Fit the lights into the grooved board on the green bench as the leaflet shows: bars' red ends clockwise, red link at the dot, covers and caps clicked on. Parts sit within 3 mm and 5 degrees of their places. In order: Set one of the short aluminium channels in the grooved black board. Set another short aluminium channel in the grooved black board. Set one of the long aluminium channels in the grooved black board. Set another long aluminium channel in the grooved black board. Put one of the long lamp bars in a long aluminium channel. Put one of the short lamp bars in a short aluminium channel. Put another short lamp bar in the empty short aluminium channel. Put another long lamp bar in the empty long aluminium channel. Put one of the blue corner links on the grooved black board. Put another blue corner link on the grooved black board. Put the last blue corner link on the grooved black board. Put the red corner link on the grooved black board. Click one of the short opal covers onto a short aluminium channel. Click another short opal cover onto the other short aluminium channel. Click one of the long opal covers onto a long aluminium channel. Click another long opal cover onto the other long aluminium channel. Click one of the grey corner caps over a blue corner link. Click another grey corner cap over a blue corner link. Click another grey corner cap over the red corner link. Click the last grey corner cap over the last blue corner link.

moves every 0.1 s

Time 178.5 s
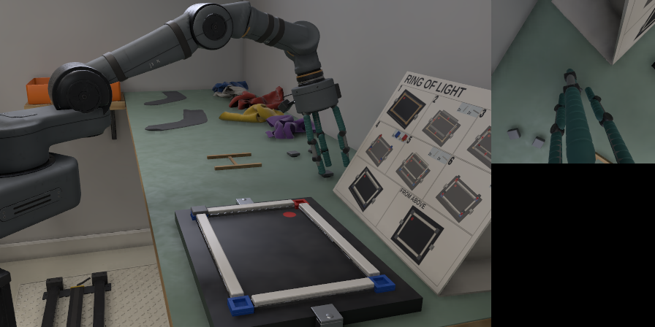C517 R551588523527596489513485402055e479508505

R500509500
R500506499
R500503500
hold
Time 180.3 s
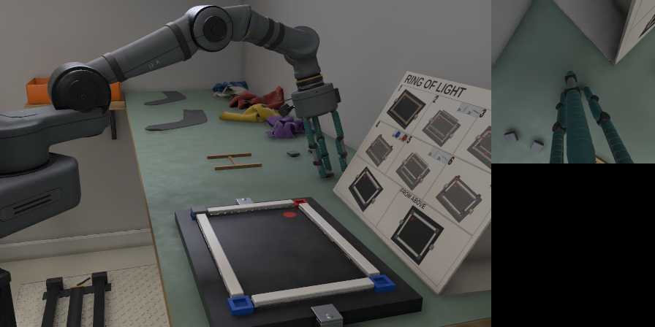C517 R551590523527596489513485402046e479509505

R500478499
R496470492
R492470482500501500500
R485478468500502500500
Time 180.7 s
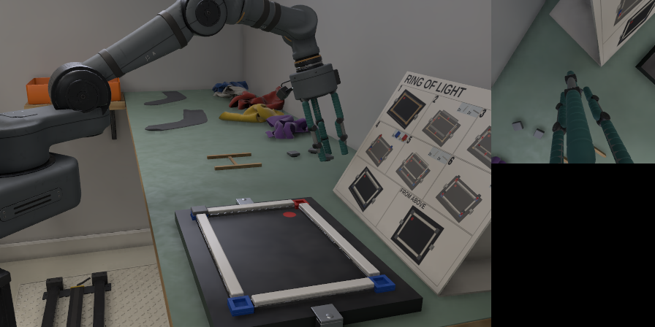C517 R549577518528595489512486402046e476501502

R480490454500502499500
R480497444499502499500e474475477
R483499439499502500500e480481474
R490500436499503500500
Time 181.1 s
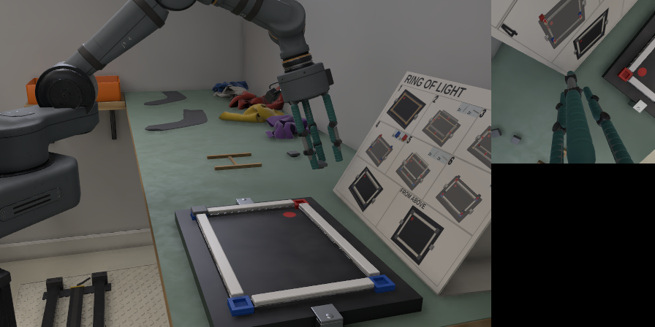C517 R542576493530595489509486401046e465489491

R497501434499503500500
R503501434498502500500
R507500434498502500500
R508500436499502500500
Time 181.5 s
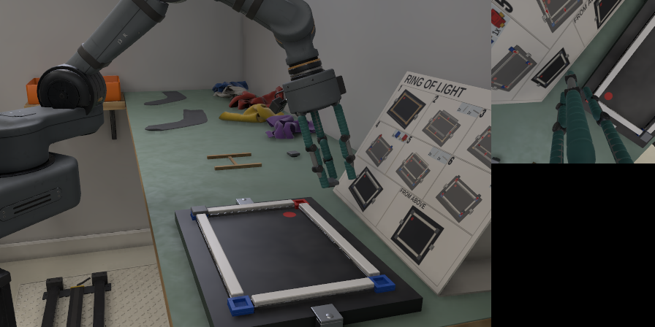C517 R544576464530594486506484401046e466485478

R508500435499502499500
R506500434499502499500
R504500434499502499500
R502500434
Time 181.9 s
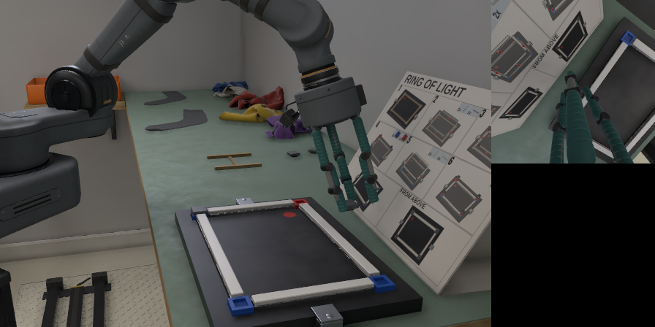C517 R547576436530594485503483402046e471485463

R501500435499501498500
R501499434499502498500
R502499435499502498500
R503502440
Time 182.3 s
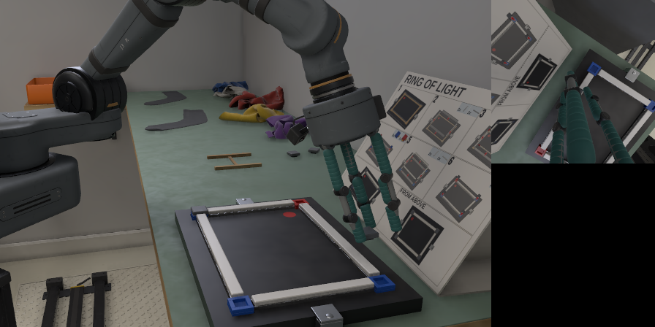C517 R549576407532593483500482402046e475487446

R504504445499501498500
R504506460
R502509476499501499500
R502509490
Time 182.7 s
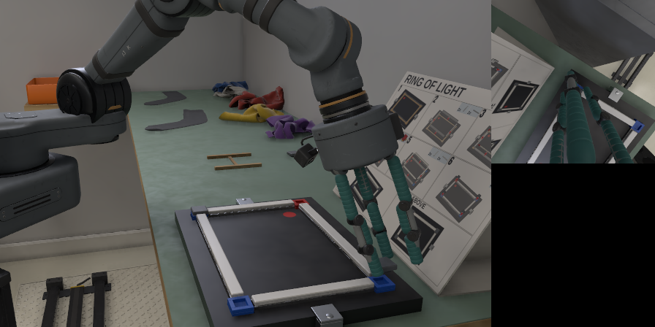C517 R550580392533593482499482402046e479491435

R501506498
R499503500
R499501500
hold
hold
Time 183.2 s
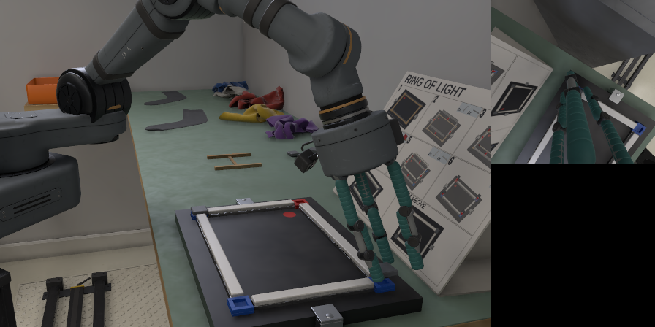C517 R551581392533593482499481402046e479492434

R500502500
R500504500
R499505500500500501500
R499504500
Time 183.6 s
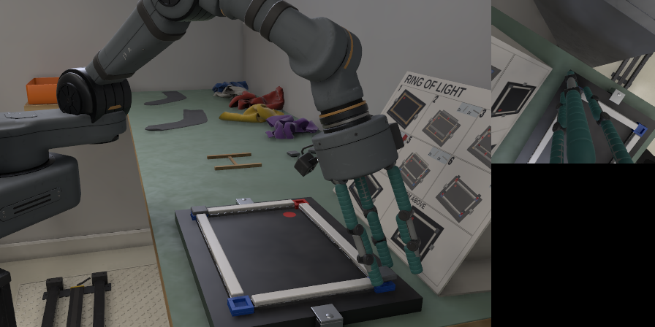C517 R550582392532593482499481402046e479492434

R500503500
R499502500
R498501501
R499502501501500502500
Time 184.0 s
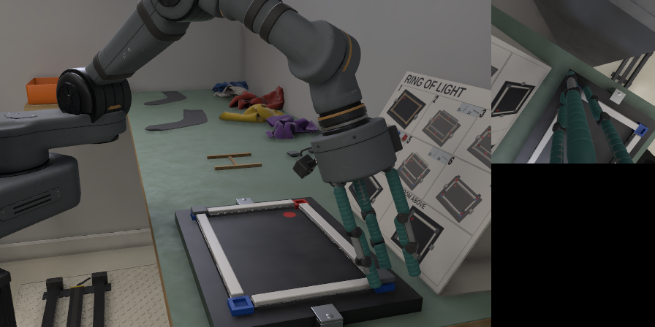C517 R550583392532593482499481402046e479493434

R501502500502500504500
R502503499503500505500
R501503498503500504500
R501502499502500503500
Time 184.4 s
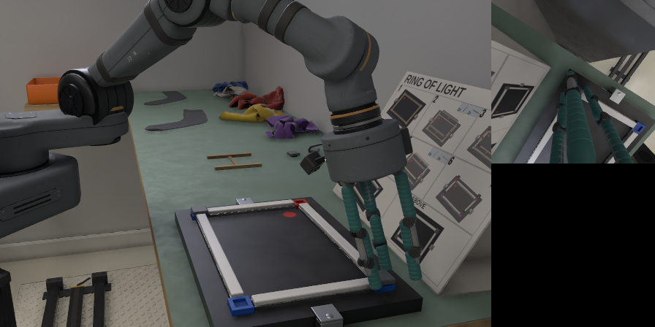C517 R550584391525596485500485401046e483494431

hold
hold
R500502501
R500505501
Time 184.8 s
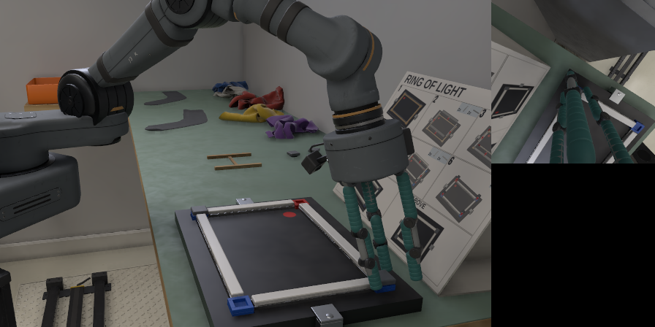C517 R550584391525596485500485401046e484495431

R500508501
R500509500
hold
hold
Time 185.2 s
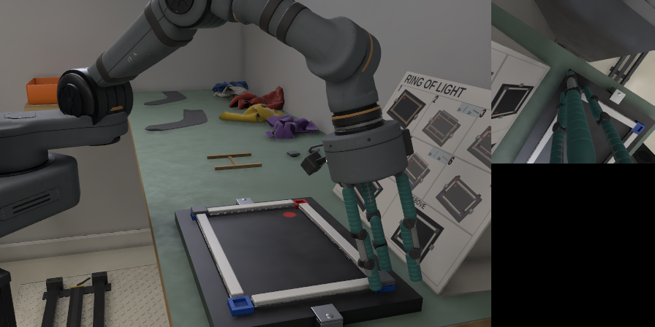C517 R550584391525596486500485401046e484495431

R500504500
R500501500500500500510
R500500500500500500507
hold
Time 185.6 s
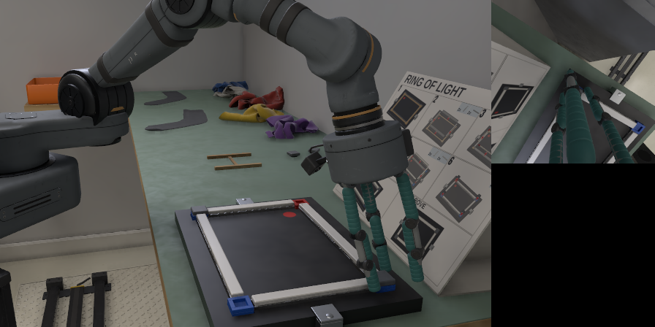C517 R550584391525596486500485401051e484495431

hold
hold
hold
R500489500
R500479500500500500491
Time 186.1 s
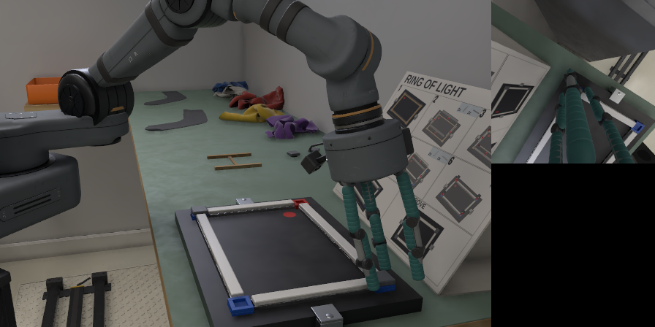C517 R550583391525596486500485401053e483494431

R500480500
R500487501
hold
R500498500
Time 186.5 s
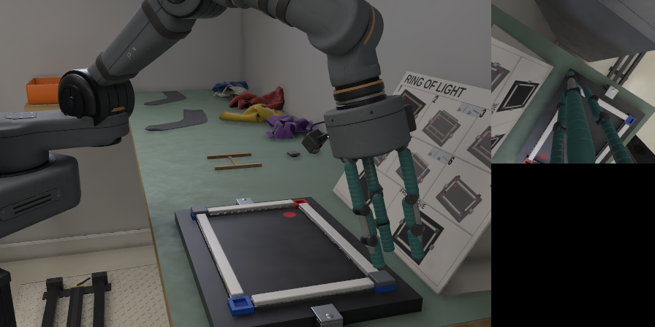C517 R550576392525596486500485401044e482491431

hold
hold
hold
B505505500
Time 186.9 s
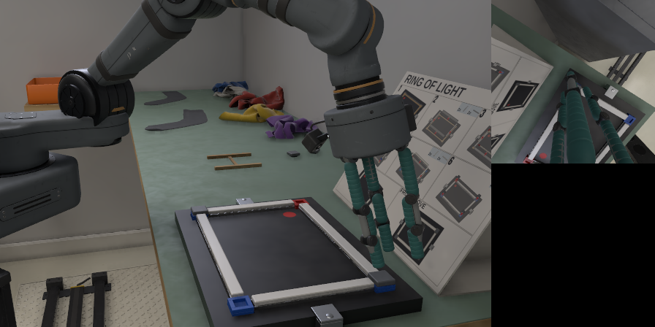C517 R550576392525596486500485401044e482491431

B514514500
R500500502 B524524500
B532532500
B538538500
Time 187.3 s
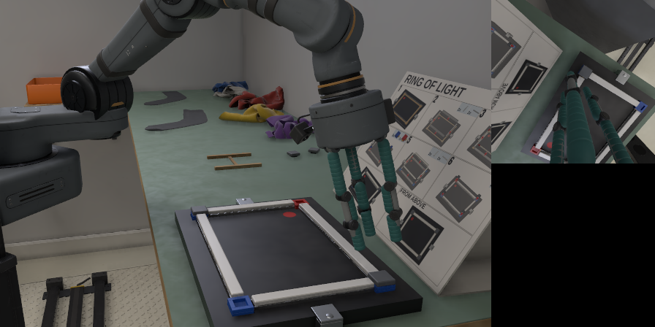C517 R547576404525596486501485401044e479492443

B541542500
B543543500
B542541500
B539539500
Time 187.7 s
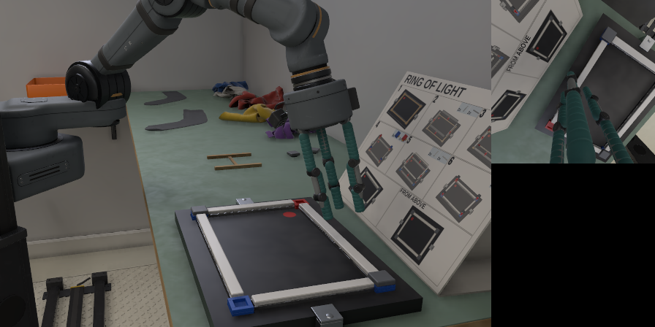C517 R539576432525596486500485401044e471491469

B533534499
B525526499
B517516500
B507507500
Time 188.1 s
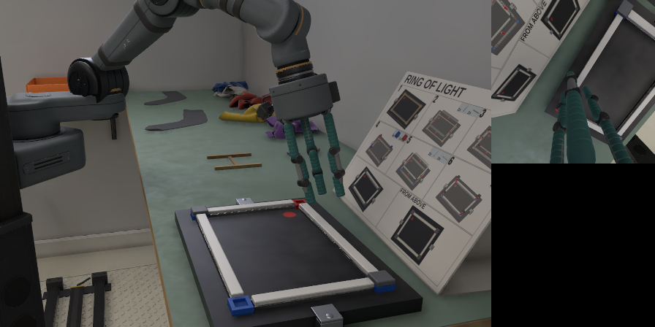C517 R534576446525596485500485401044e466491485

hold
hold
hold
hold
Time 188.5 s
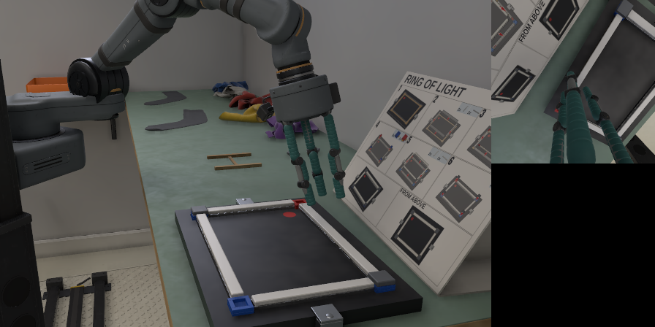C517 R534576445525596486500485401044e466492485

hold
hold
hold
hold
R500500508501502500500
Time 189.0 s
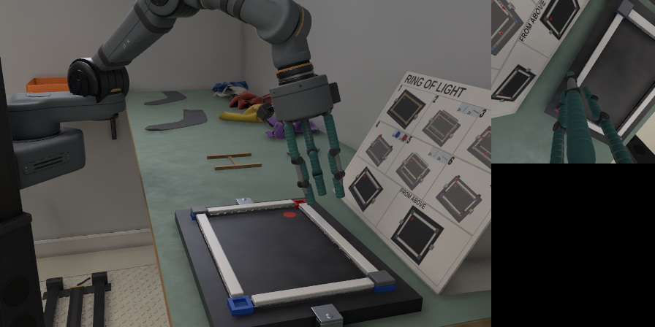C517 R534576445525596486500485401044e466492485

R500499517502506500500
R500499532503510500500
R500500546505514501500
R500499555506517501500
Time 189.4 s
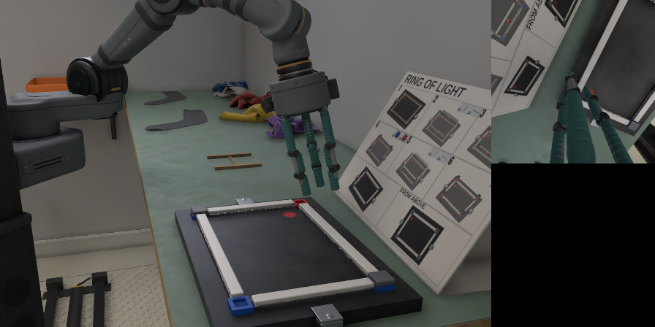C517 R534576458523597487486490401044e465490493

R500500558506519501500
R500500559506520502500
R500500560506520502500
R501500560506519502500
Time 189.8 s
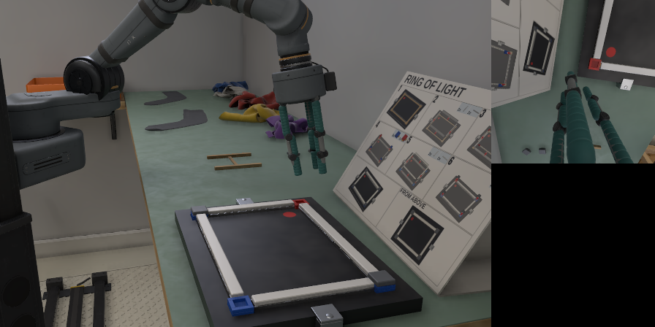C517 R533576484517598489458498409044e465490507

R500501561506519502500
R500501560505519502500
R501500560505520502500
R500500559505520502500
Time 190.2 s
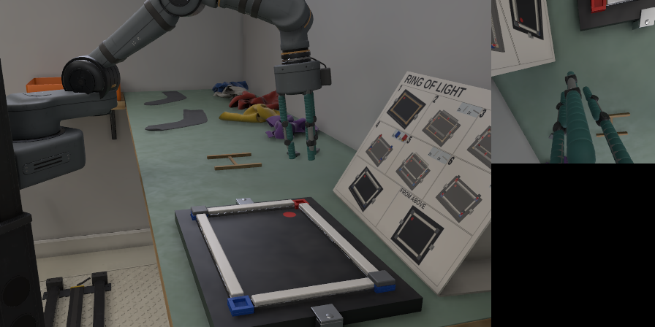C517 R533576510512599493433502426044e466492520

R500500559505519502500
R500500559504519502500
R500500560504520503500
R501500560504520503500
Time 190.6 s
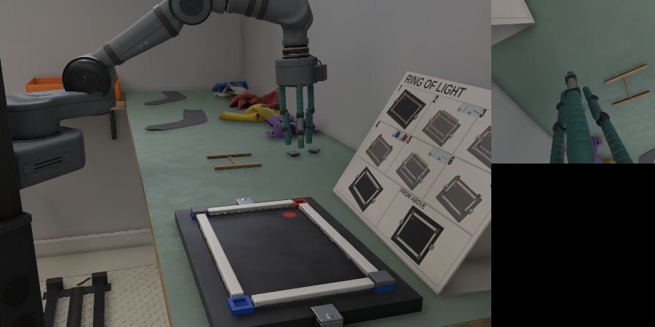C517 R531575537506600496414503450044e469497533

R501502557504519502500
R500506555504518502500
R500510551503516503500
R501518536502512502500
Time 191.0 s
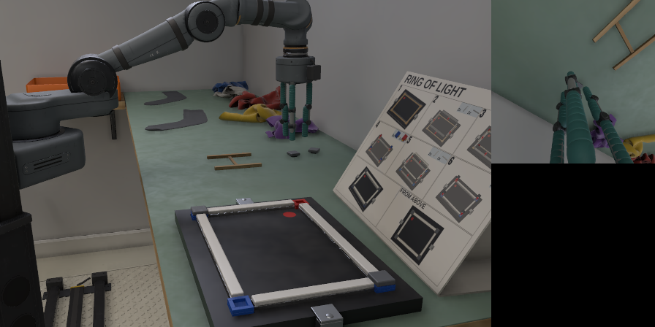C517 R531577558502600498404501473044e474508543

R502524522502508501500
R501518510
R501510503
hold
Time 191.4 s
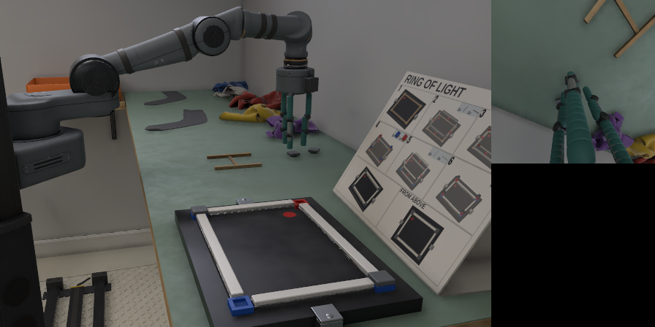C517 R531586567500600500402500482044e476514546

R501501500
hold
hold
R501506499
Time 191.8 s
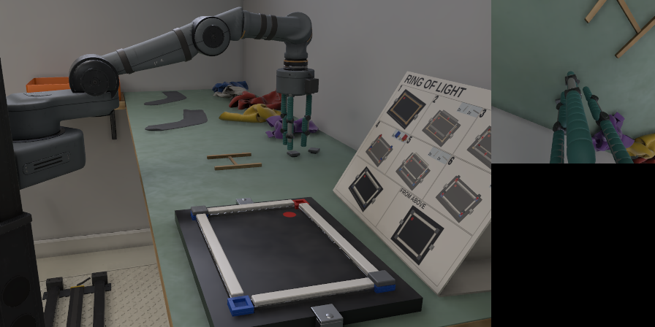C517 R531586567500600500402500482044e476514546

R501511499
R501512499
R501509500
R500506500
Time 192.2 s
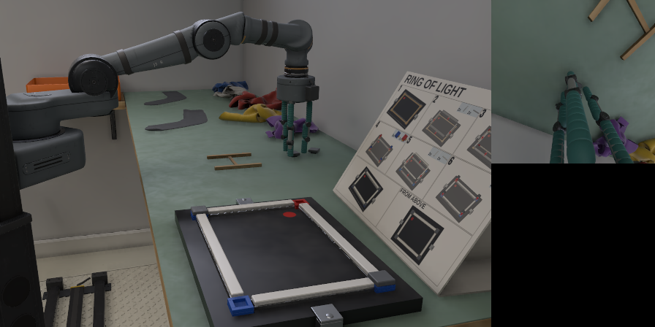C517 R531591567500600500402500482044e476516547

hold
R500501500
hold
R500500500500500500479
hold
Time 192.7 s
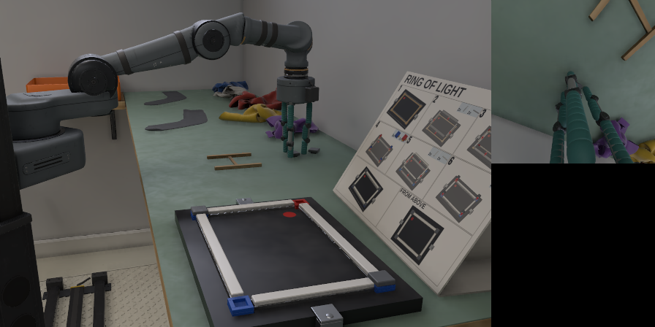C517 R531591566500600500402500482043e476516547

hold
hold
hold
hold
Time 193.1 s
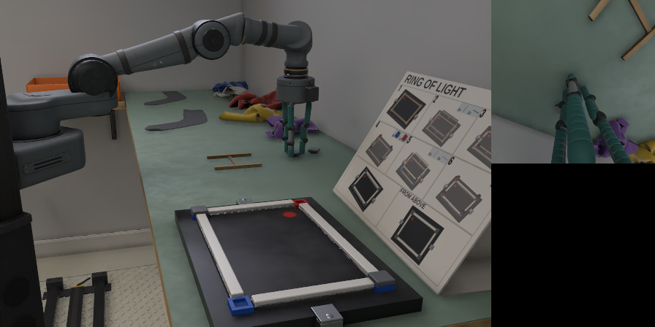C517 R531591567500600500402500482032e476516547

hold
hold
hold
hold
R500489500
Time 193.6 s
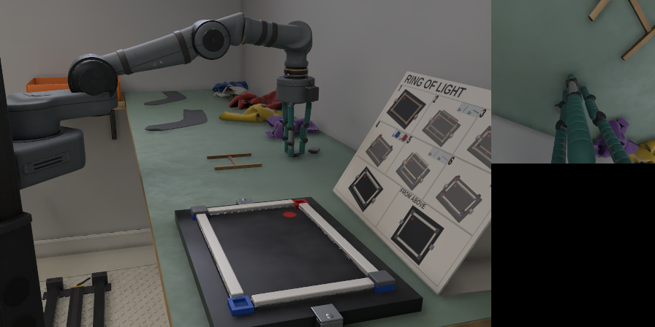C517 R531591567500600500402500482032e476516547

R500478498
R499468491500501500500
R498466482
R497476466501502500500
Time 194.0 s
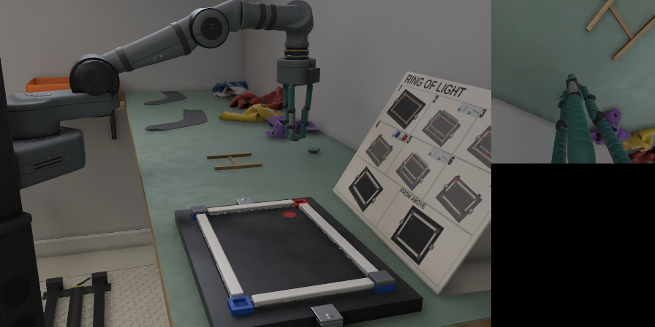C517 R531579563501600500402501483032e475509544

R496489451e488476477
R494496442501502500500e487481473
R494499438501503500500
R494500436501504500500
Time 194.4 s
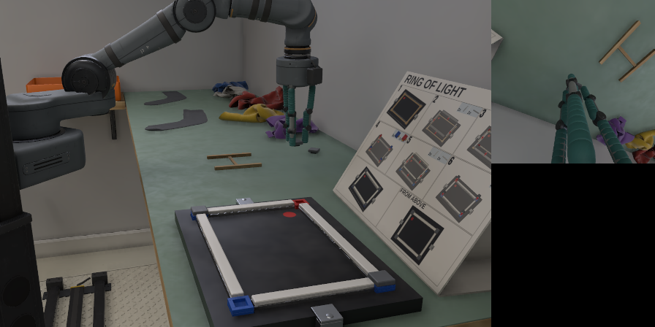C517 R530576539501600503401502487032e470500531

R495500436500503500500
R495500436500503499500
R495500436501503499500
R495500436501503500500
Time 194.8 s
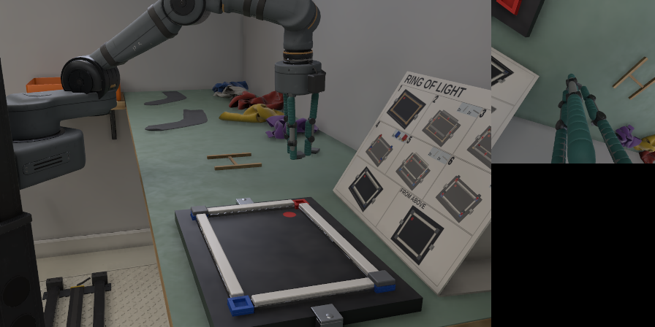C517 R528576507503600505400503492032e468496516

R495500436501503500500
R495500436501503500500
R495500437501503500500
R495503441501503499500
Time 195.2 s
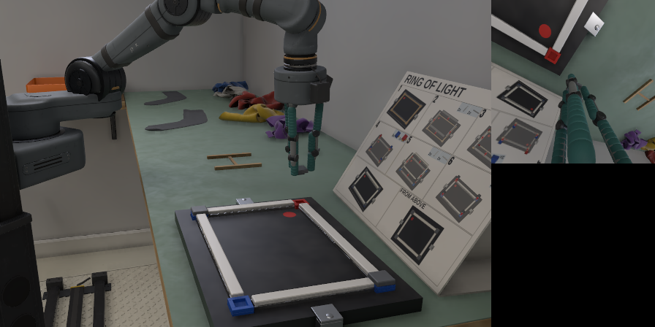C517 R527576479503600507400503496032e470496498

R495506447501503499500
R497509461
R499512476500501500500
R500511489
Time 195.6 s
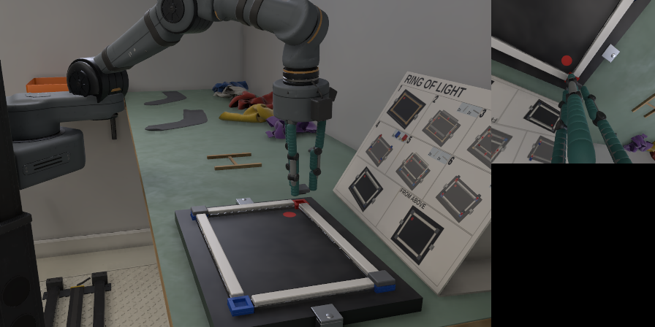C517 R526580464504600508400504499032e471499486

R500508498
R499504500
hold
hold
hold
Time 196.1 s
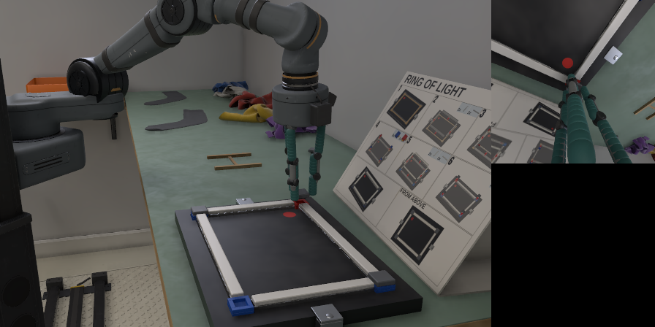C517 R526582464504600507400504499032e471500486

R500501501
R501504500
R501506500500499500500
R500505499
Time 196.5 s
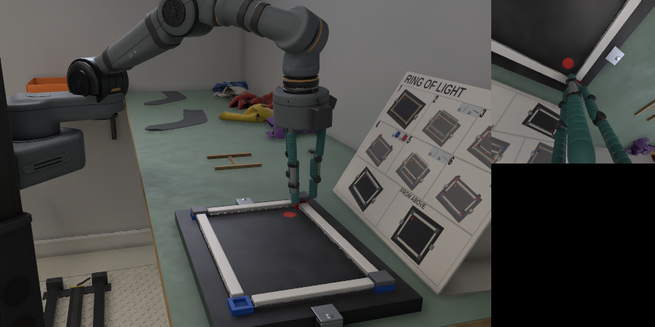C517 R526583464504600507400504498032e472501486

R499503499
R499502499
hold
R500501499499500501500
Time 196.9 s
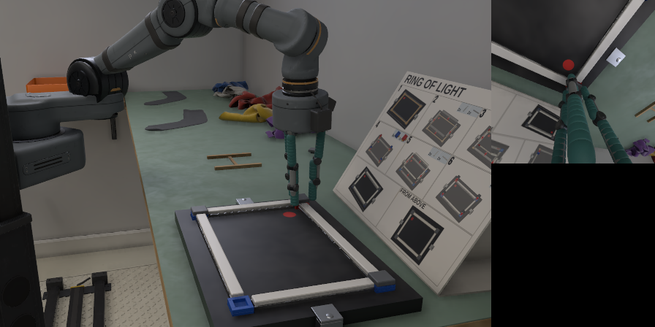C517 R526584464504600507400504498032e472501486

R500501500497500502500
R501502501495500503500
R501502502495500503500
R501501501496500502500
